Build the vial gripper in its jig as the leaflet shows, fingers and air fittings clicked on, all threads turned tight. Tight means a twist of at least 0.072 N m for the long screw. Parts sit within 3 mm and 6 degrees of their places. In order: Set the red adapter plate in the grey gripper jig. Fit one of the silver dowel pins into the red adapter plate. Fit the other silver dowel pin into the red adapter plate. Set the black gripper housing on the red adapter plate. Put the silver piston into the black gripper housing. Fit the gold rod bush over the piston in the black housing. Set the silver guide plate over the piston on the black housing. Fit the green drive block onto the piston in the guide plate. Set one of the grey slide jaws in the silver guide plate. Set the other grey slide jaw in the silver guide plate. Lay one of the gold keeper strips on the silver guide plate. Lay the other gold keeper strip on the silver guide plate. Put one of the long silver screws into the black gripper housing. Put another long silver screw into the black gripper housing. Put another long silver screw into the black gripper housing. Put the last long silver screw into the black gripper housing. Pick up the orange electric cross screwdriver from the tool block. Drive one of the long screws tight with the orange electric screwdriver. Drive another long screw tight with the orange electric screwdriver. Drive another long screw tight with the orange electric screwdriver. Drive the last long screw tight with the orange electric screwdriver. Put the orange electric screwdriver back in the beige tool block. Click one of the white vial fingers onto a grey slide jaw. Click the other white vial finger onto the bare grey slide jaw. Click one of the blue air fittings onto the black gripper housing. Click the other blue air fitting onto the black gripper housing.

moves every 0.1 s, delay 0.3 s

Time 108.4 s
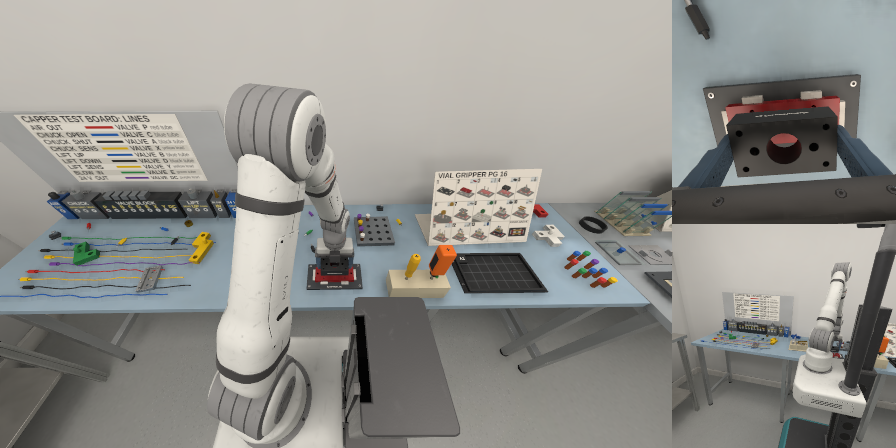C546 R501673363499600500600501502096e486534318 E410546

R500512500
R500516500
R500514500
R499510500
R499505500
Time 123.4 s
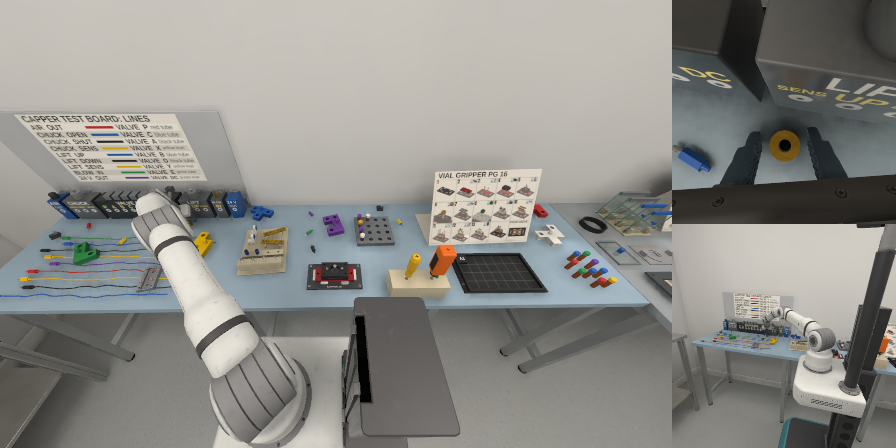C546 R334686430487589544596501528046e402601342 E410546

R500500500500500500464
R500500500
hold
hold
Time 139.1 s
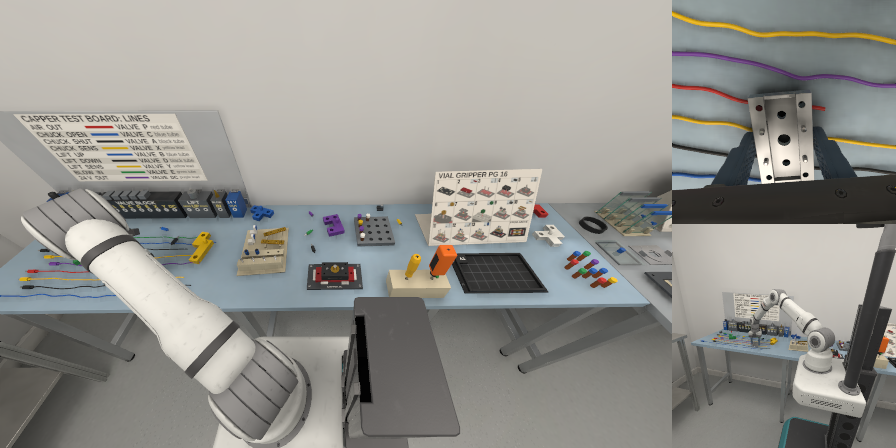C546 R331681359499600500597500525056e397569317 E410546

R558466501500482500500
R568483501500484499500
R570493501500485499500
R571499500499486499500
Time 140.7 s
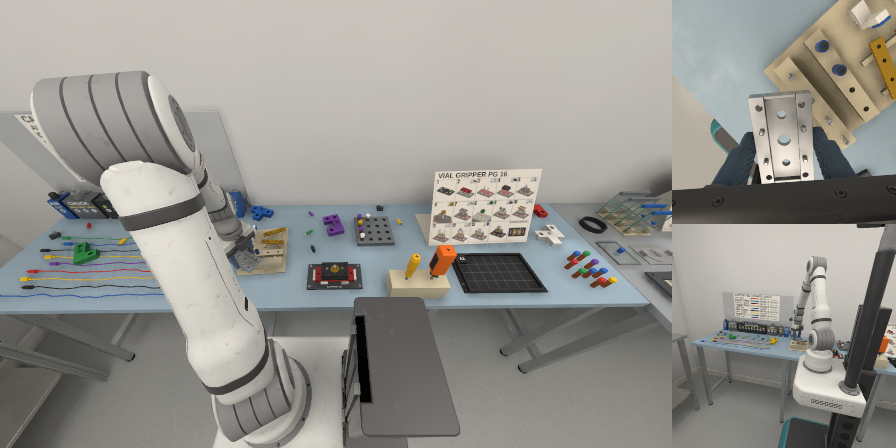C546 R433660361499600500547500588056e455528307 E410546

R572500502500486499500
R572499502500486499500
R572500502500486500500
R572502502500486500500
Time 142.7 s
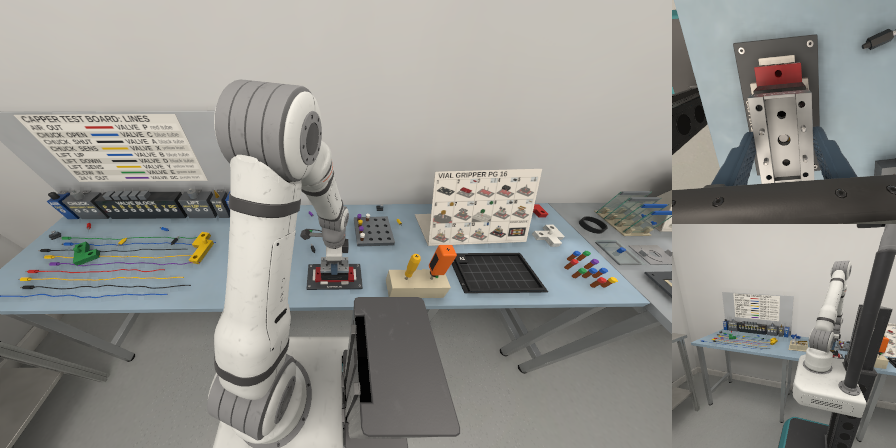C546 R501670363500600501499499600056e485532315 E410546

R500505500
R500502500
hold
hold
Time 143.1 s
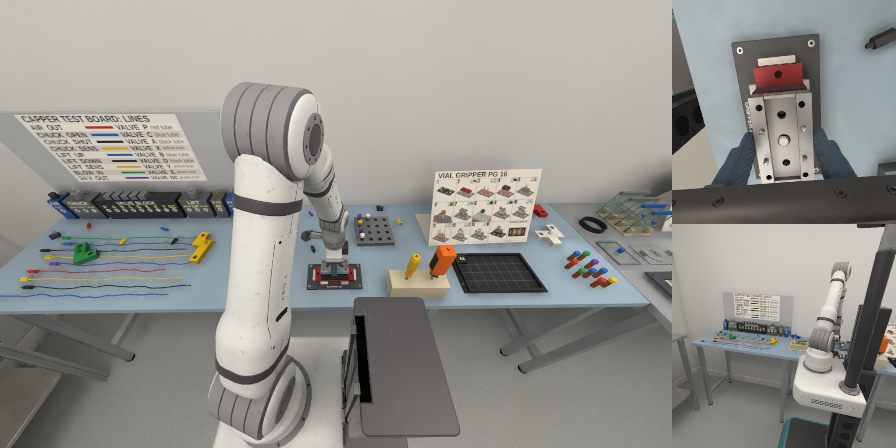C546 R501672363500600501499499600056e486533317 E410546

R500501500
R500502500
R500502500
R500502500
R500502500
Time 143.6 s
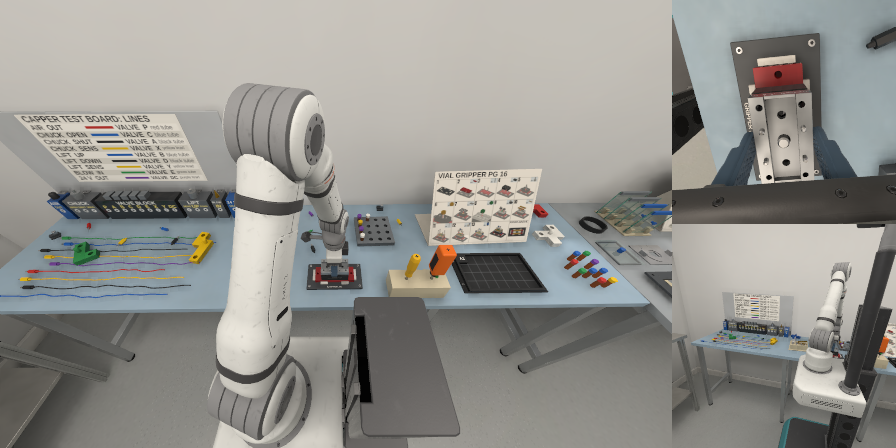C546 R501673363500600501499499600056e486534318 E410546

R500502500
R500502500
R499502500
hold
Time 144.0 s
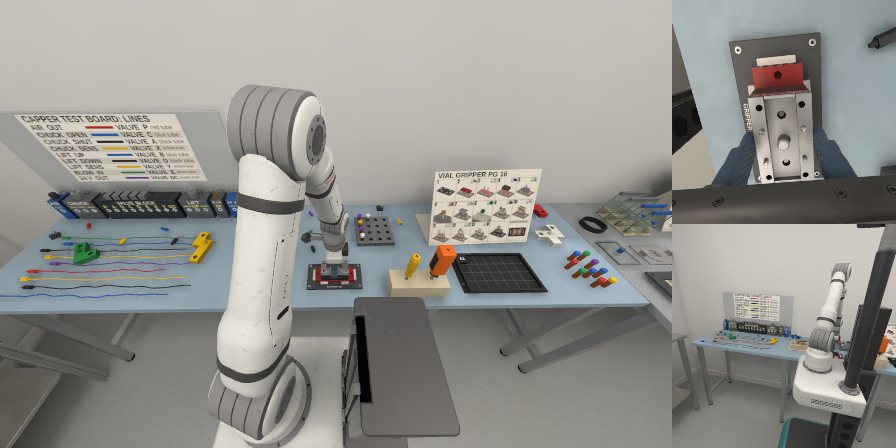C546 R501674363500600501499499600056e486534319 E410546

hold
R500501500500500500510
hold
hold
hold
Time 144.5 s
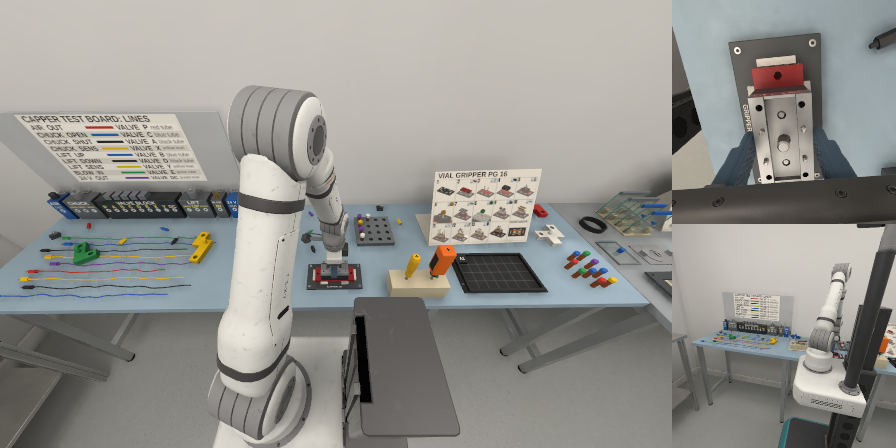C546 R501675363500600501499499600056e486534319 E410546

R500495500
R500486500
R500475500
R500466499
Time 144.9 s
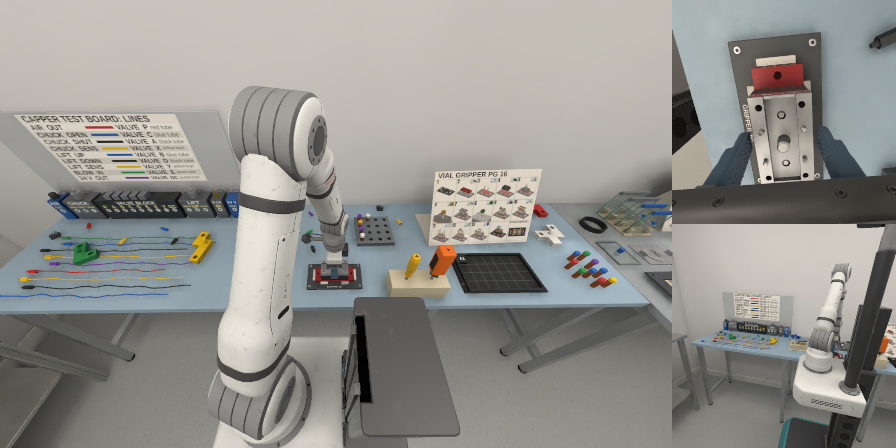C546 R501675363500600501499499600066e486535319 E410546

R500469499
R500483500
hold
hold
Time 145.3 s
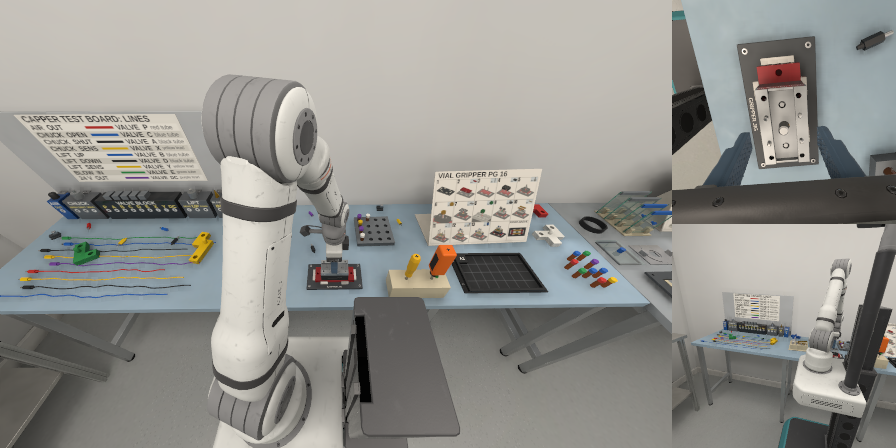C546 R501664363500600501499499600066e484530312 E410546

hold
hold
B495500500
B486500501
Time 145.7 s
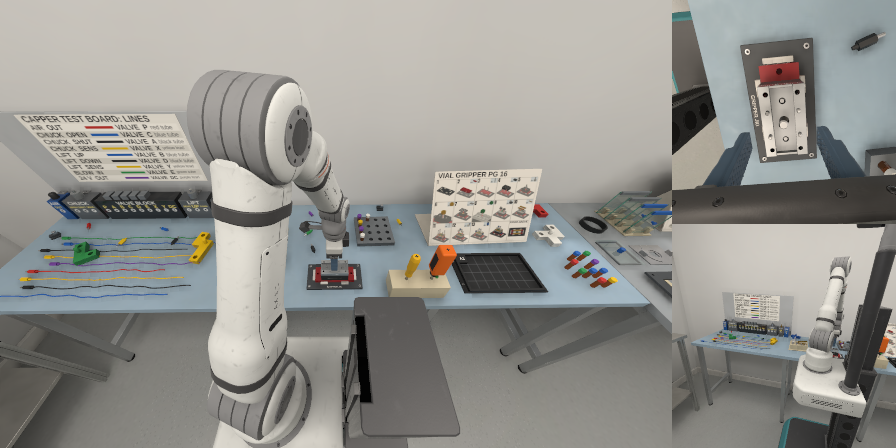C546 R501662363500600501499499600066e483529309 E410546

B476500501
B467500502
B460500502
B455500503
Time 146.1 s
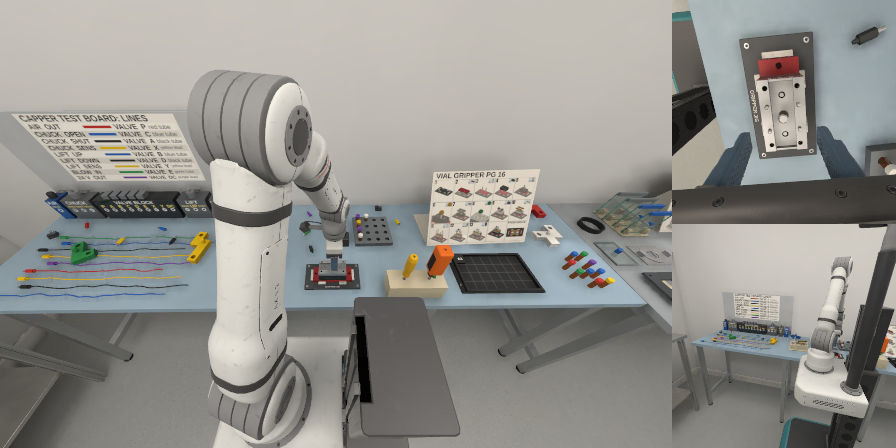C546 R501662363500600501499499600066e482529309 E410546

B452500504
B452500504
B454499505
B459499505
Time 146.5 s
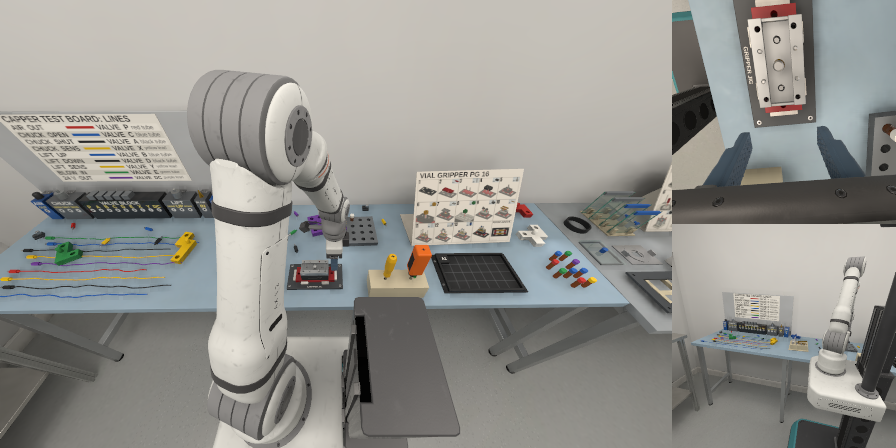C546 R501662363500600501499499600066e480529309 E410546

B467499503
B476499501
B486498500
hold
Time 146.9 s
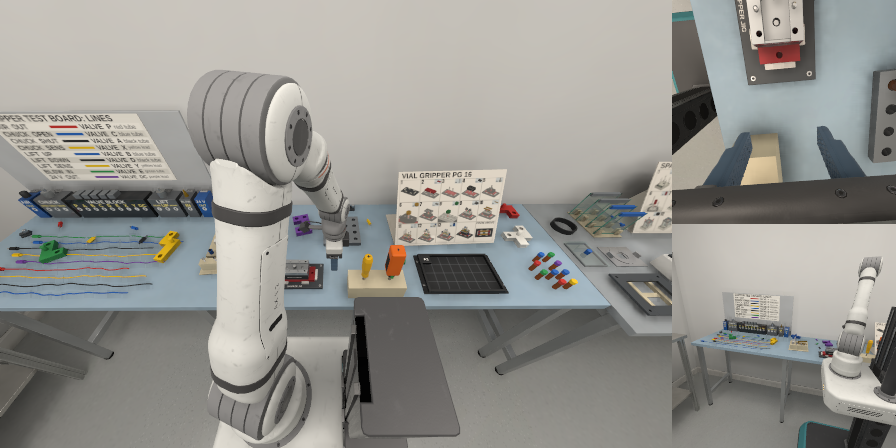C546 R501662363500600501499499600066e481529309 E410546

hold
hold
R517498520500500500467 B500500500
R534497539
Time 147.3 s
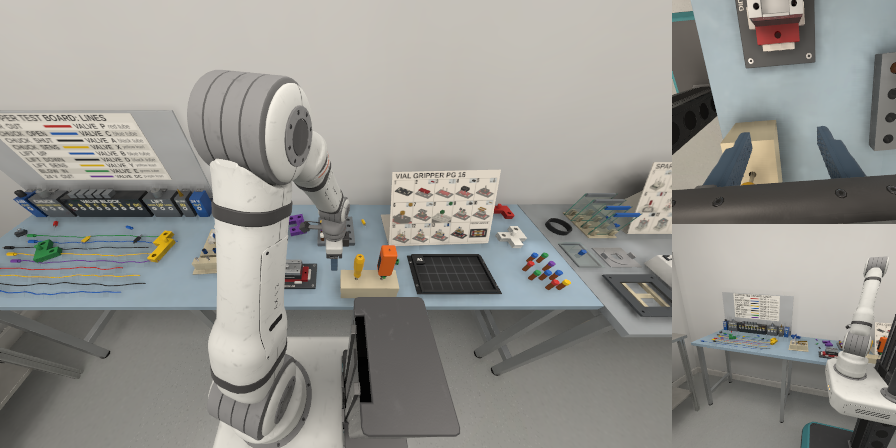C546 R501662363500600501499499600066e483529309 E410546

R550501544
R556505534500502500500
R562507521500511500500
R565508512500520499500
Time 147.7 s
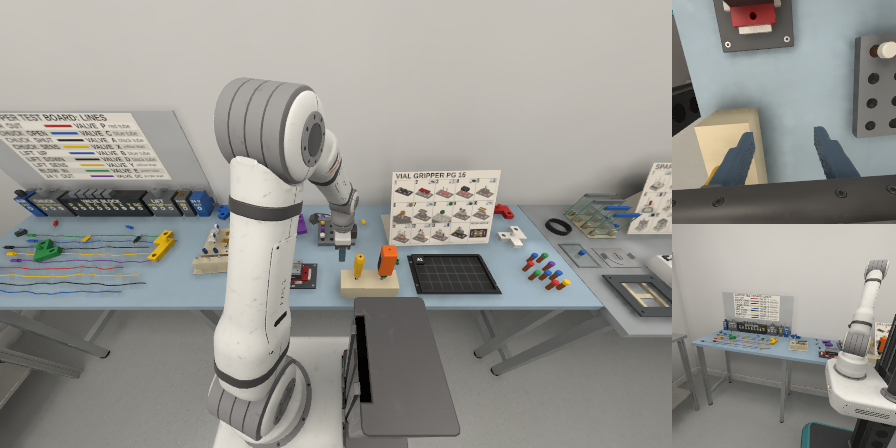C546 R509661373500600501499499600055e486531313 E410546

R567509504499520499500
R566508498500514499500
R566509494
R562509493
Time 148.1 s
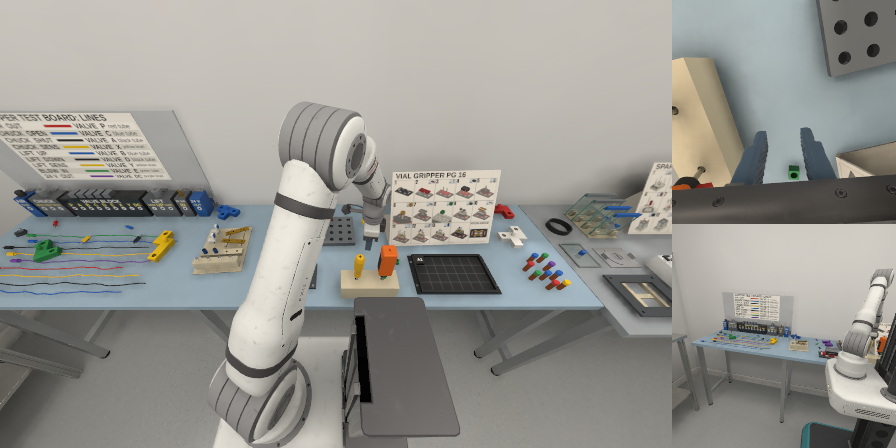C546 R534664381500600500517500599033e499540322 E410546

R540506495
R516503497
hold
hold
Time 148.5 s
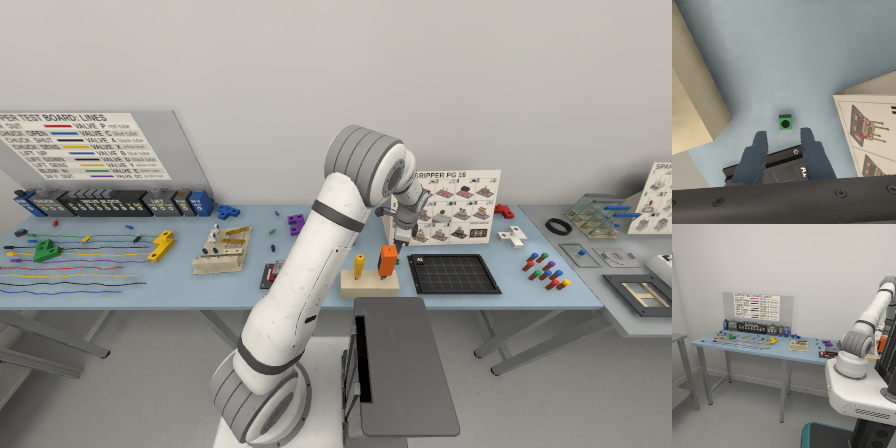C546 R560668379500600500525500597033e513548324 E410546

hold
R498514501500502500500
R497529501500503500500
R498538500
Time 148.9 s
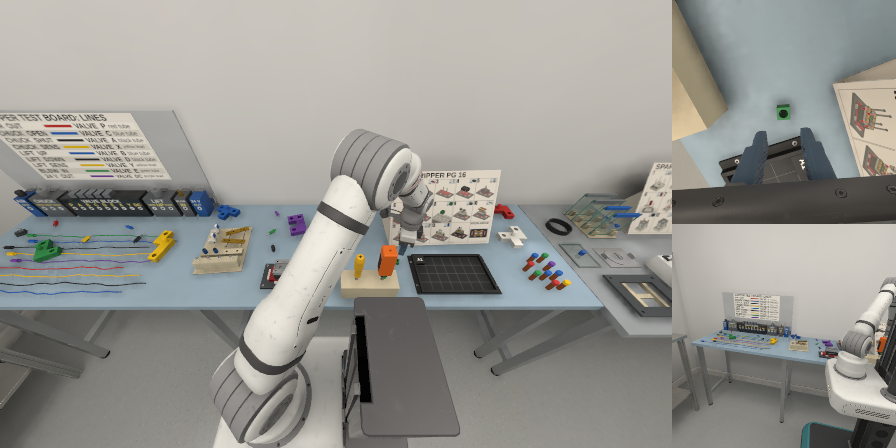C546 R562668379500600500525500597033e516550324 E410546

R499534500500501500500
R499529500
R500524501
R500515500
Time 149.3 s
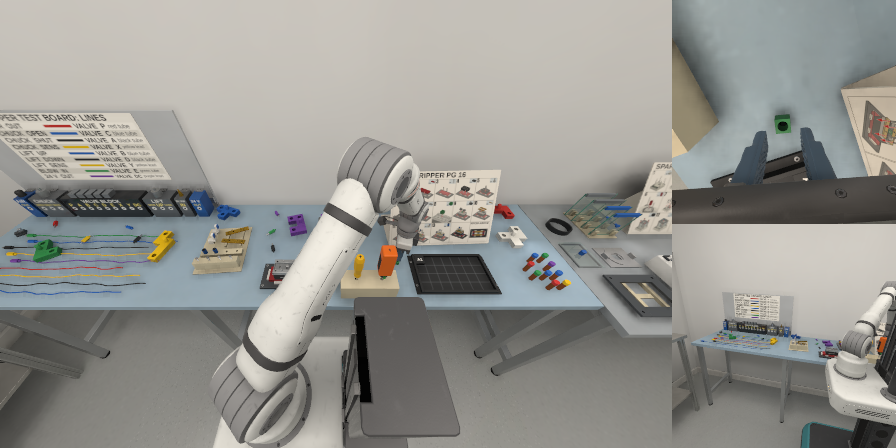C546 R561679379500600500528500596033e518554327 E410546

hold
hold
R500500500
R500500500500500500467
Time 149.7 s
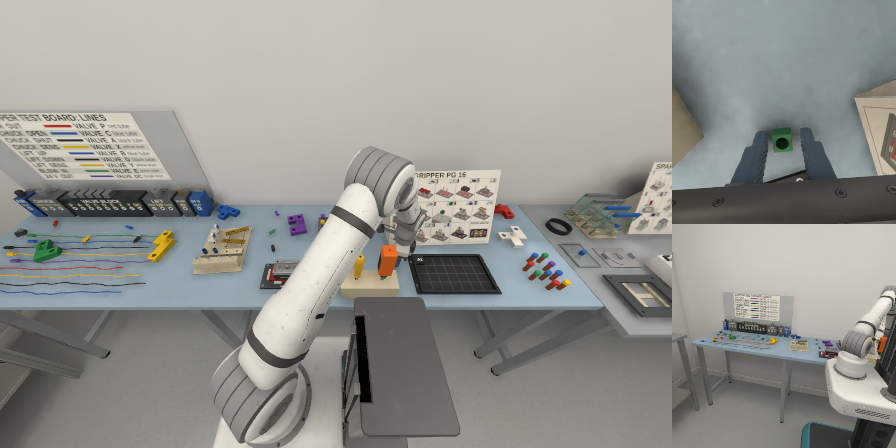C546 R561688379500600500528500596033e521560330 E410546

R500500500
hold
hold
hold
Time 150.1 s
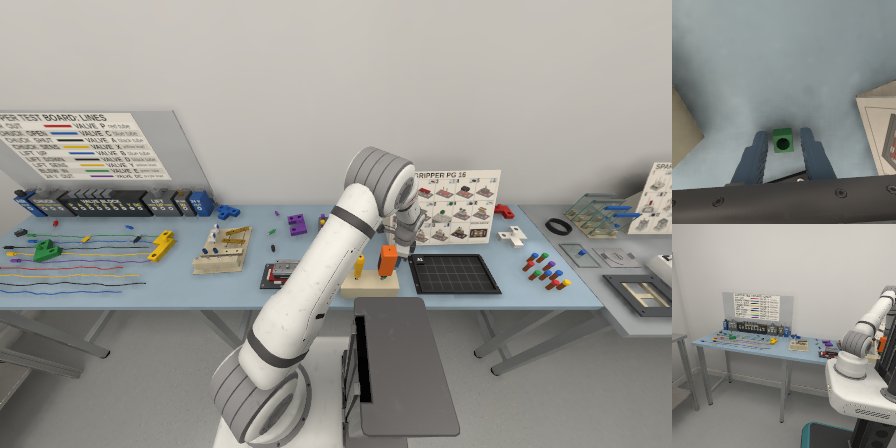C546 R561688379500600500528500596033e521560330 E410546

hold
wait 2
R499482500500504500500
R498463500500508500500
R490446499500514500500
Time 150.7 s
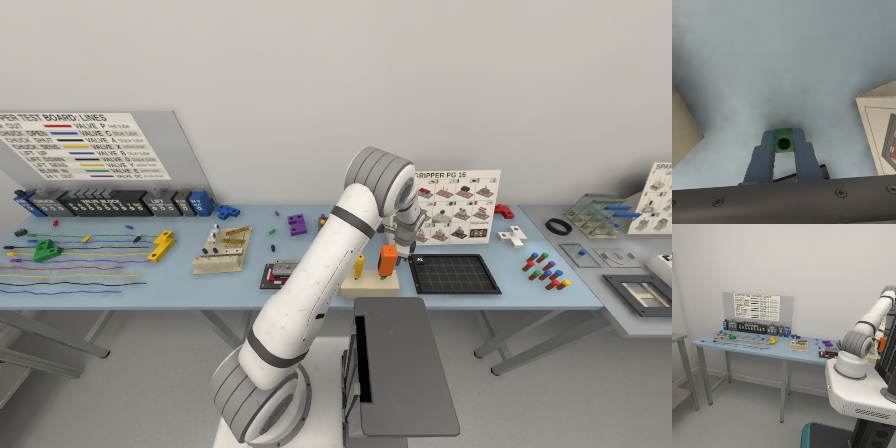C546 R561688379500600500528500596018e521560330 E410546

R480444497500520500500
R464451495500523500500
R450464492499524500500
R440480491499522500500
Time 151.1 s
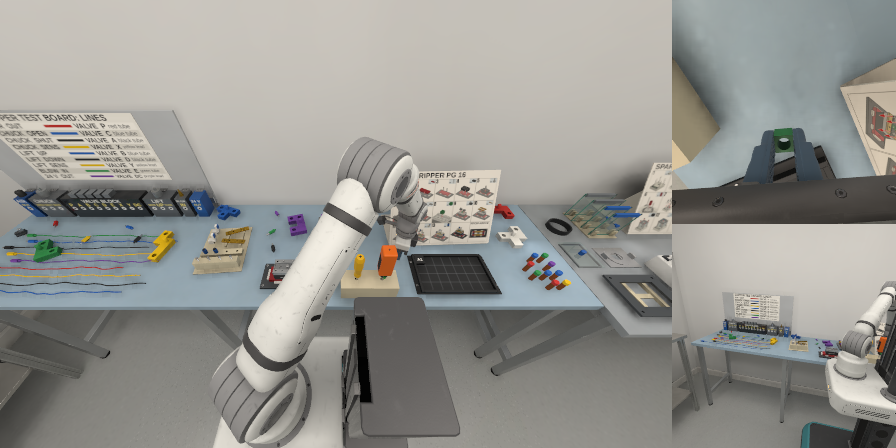C546 R560675379500600500538499593018e517552326 E410546

R436491491500520501500
R434498490500519501500
R434500490500519501500
R434501491500518500500
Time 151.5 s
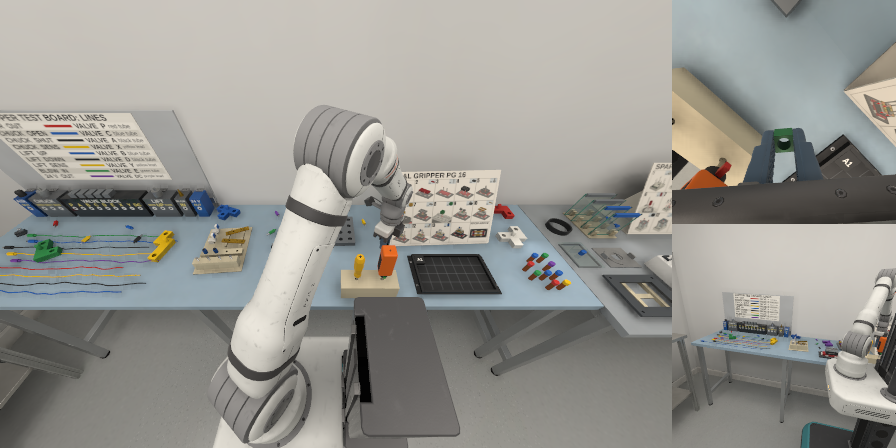C546 R542660376501600500566499575018e502539318 E410546

R434501491500518501500
R434500490500518501500
R434500490500519501500
R434500491500519500500
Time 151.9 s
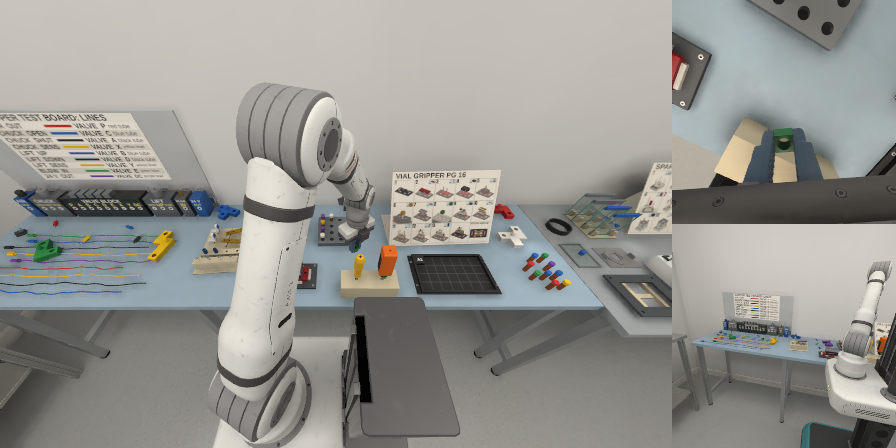C546 R515659372501600500583499556018e489532314 E410546

R433501491500518501500
R434503491500519501500
R437507492500519501500
R449516494500517501500
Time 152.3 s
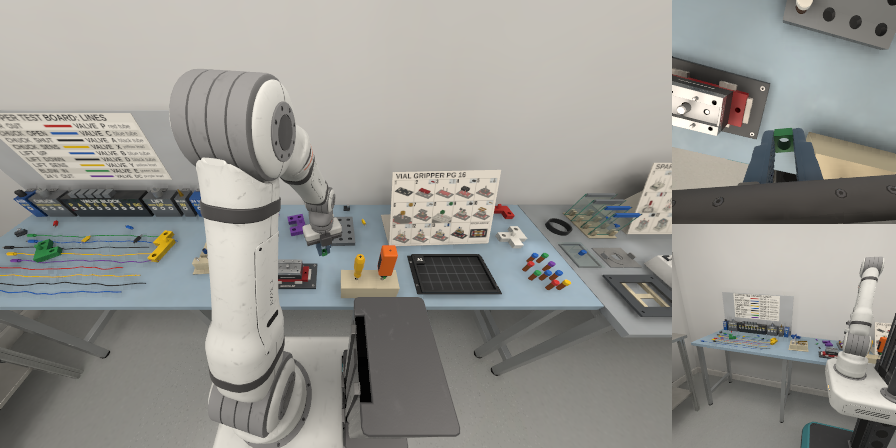C546 R489659368501600500595499532018e477528310 E410546

R464524496500514501500
R482520498500508501500
hold
R499501500
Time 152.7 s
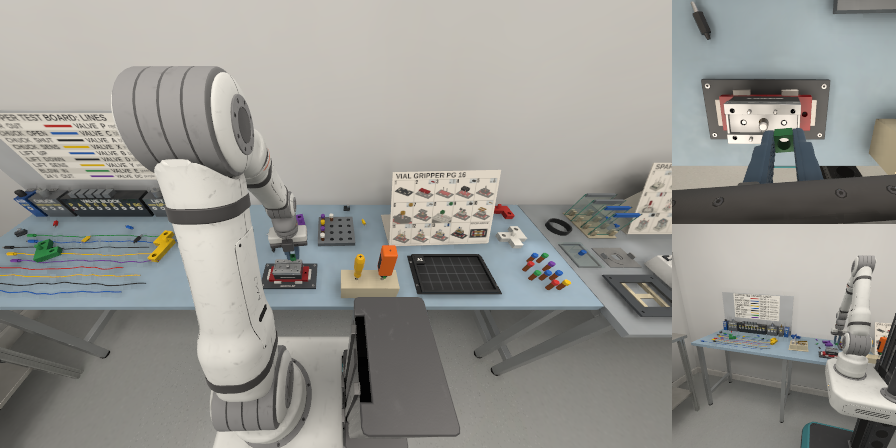C546 R464662364500600500600499507018e467528309 E410546

R500500500
hold
hold
hold
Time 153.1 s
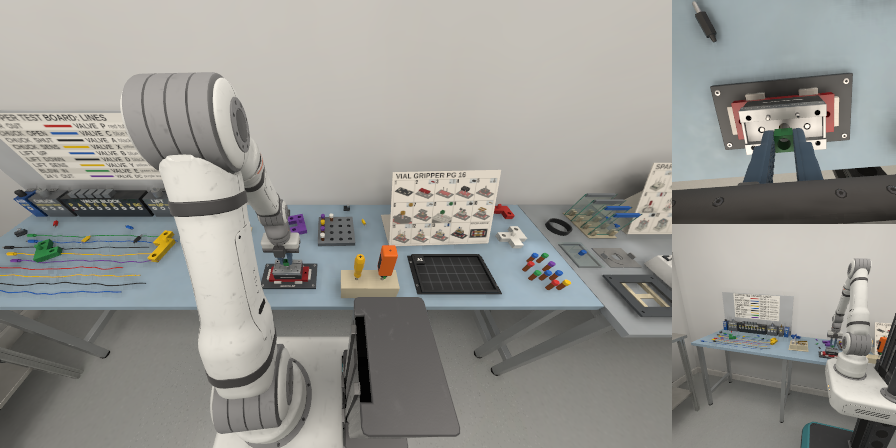C546 R459667364500600501600500500018e465530313 E410546

R500503500
R500506500500501500500
R500506499
R500504500
R500503500
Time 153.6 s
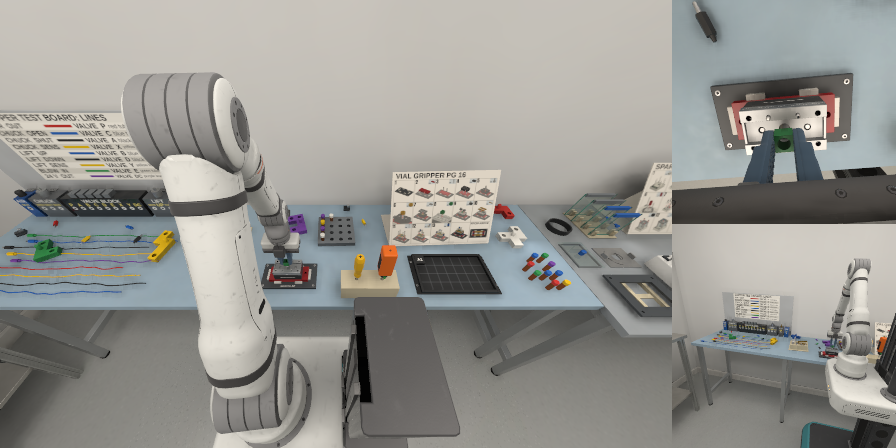C546 R459668364500600500600500500018e465530314 E410546

R500505500
R500508500
R500511500
hold
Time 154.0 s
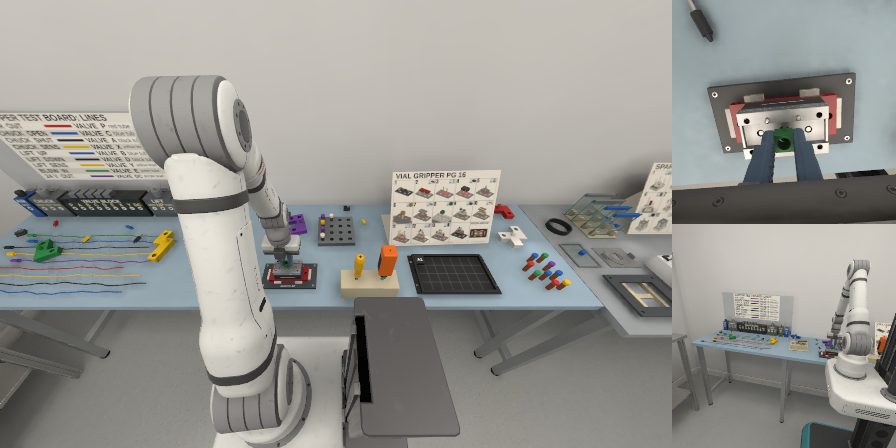C546 R459670364500600500600500499018e465531316 E410546

hold
R500500500
hold
hold
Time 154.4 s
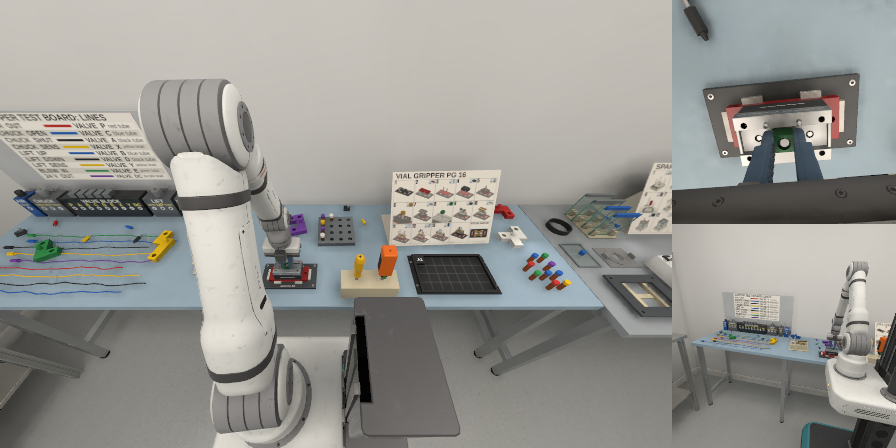C546 R459672363500600500600500499018e464532318 E410546

R500500500500500500511
hold
hold
hold
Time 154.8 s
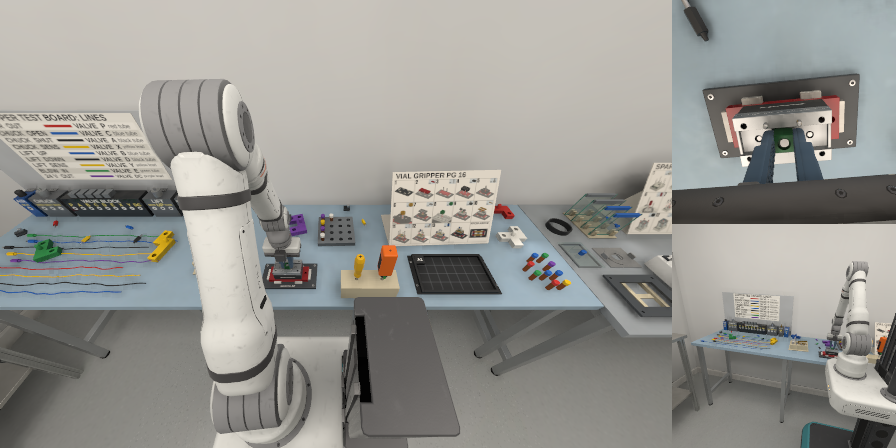C546 R459673364500600500600500499018e464532318 E410546

hold
hold
R502492503501500500500
R506479510502500500500
R515473524503500500497
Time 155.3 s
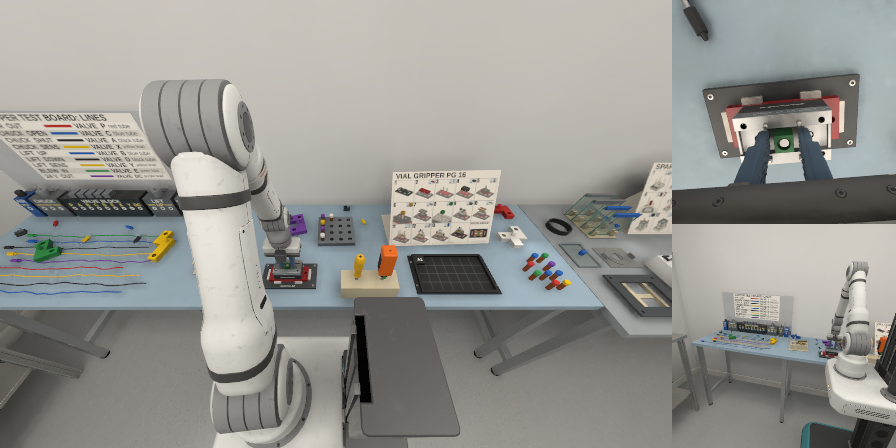C546 R459673364500600500600500499029e464532318 E410546

R527479542504500500500
R536490556505500500500
R540497561505500499500
R540499561505500499500
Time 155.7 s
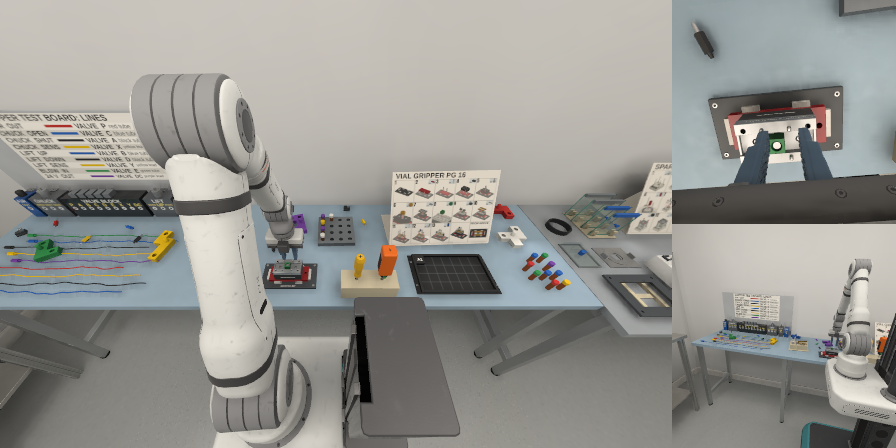C546 R463665370499600503600501499029e466530315 E410546

R539499561505499499500
R539500561506500500500
R540500561506500500500
R540500561506500499500
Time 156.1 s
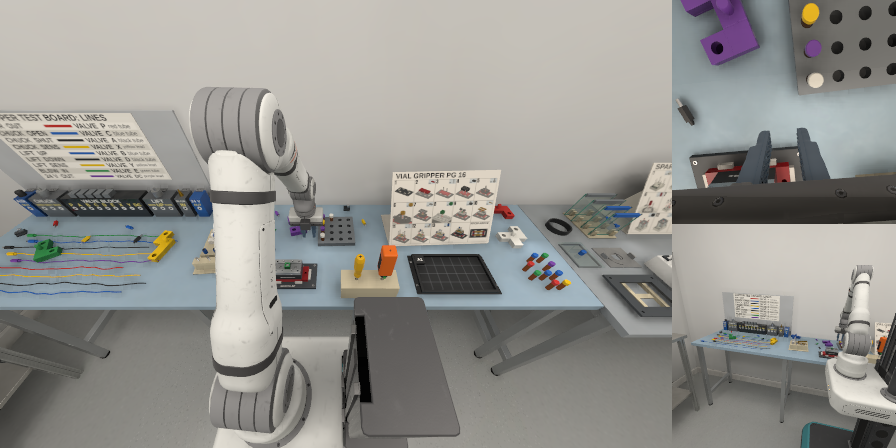C546 R479663394500600510600500499026e473535324 E410546

R539500561506500499500
R539501561505500500500
R539501561505500500500
R538506560506500499500
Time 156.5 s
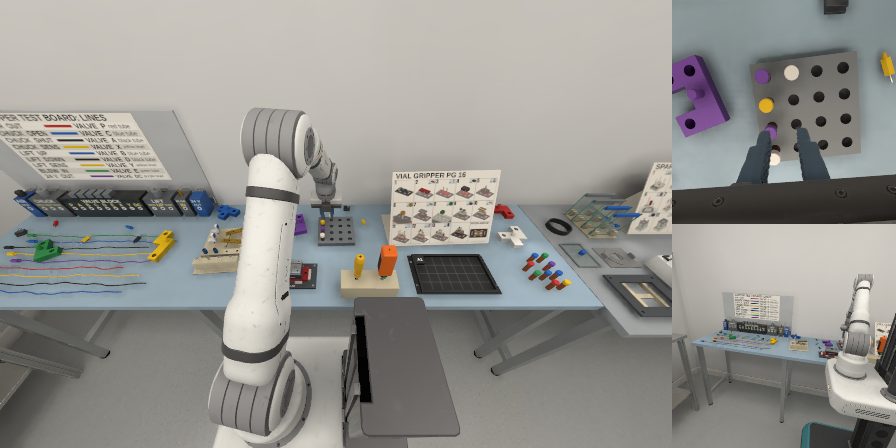C546 R495663419500599517600500500026e481546336 E410546

R536514557507500499500
R527516543506500500500
R514511523
hold
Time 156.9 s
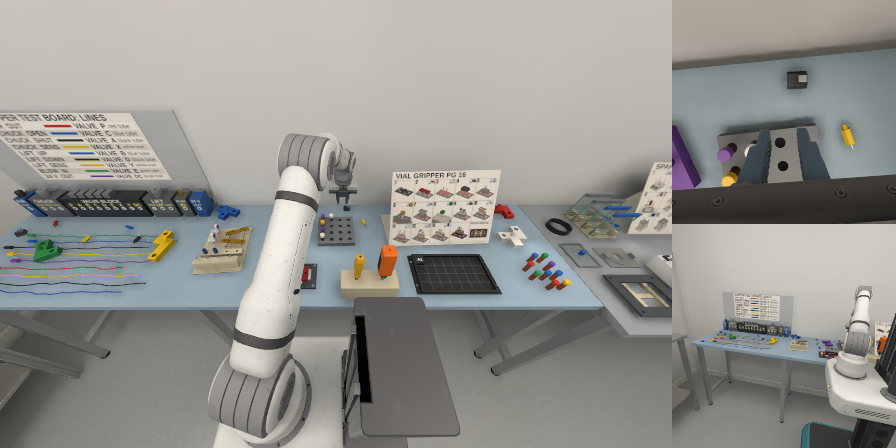C546 R510664443500597524600500500026e489561348 E410546

R499499500
hold
R500502501
R500512505500502499500
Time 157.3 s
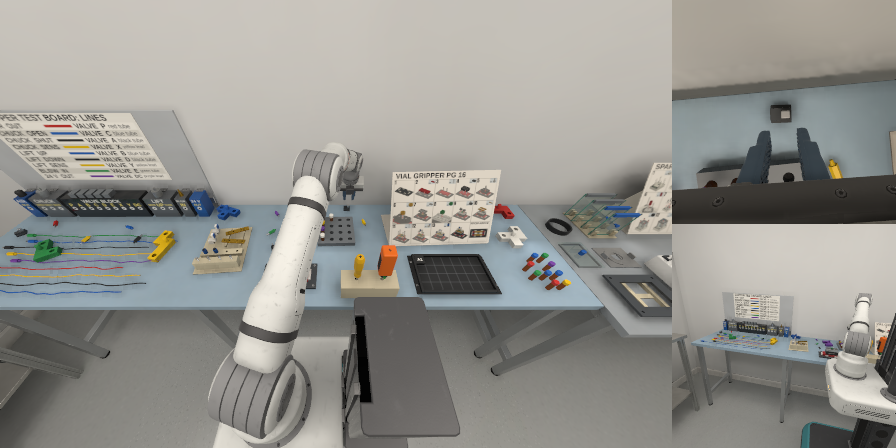C546 R516668452500596528600500500026e494572354 E410546

R501524510500504499500
R501531512
R501529511501502500500
R501523508
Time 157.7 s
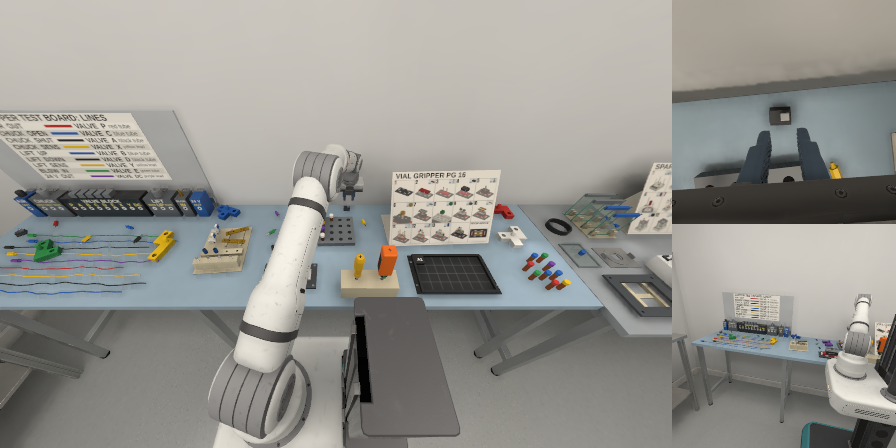C546 R516673454501596527600500497026e494576356 E410546

R500518505
R500510503
R500505501
hold
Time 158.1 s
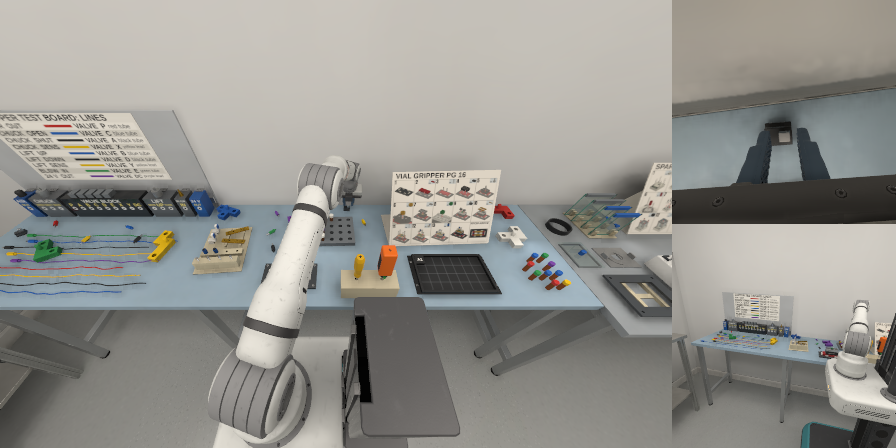C546 R516682457502596528600500496026e494583359 E410546

hold
R500499500500500500474
hold
hold
hold
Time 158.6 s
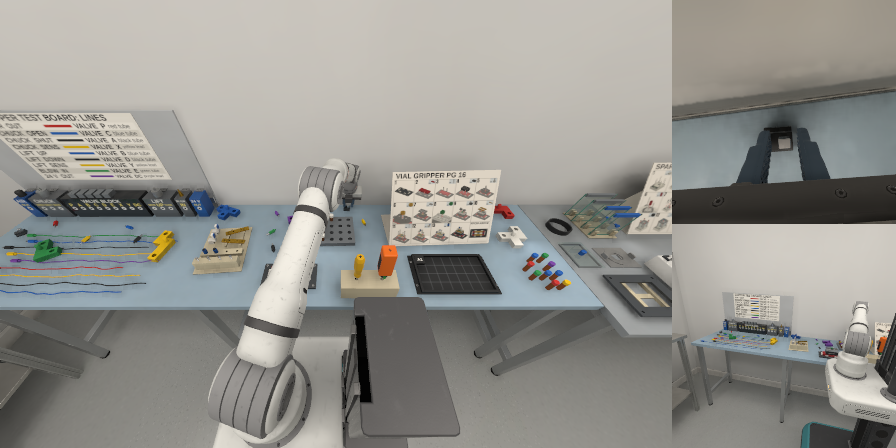C546 R516684458502596528600500496026e494586360 E410546

hold
hold
hold
hold
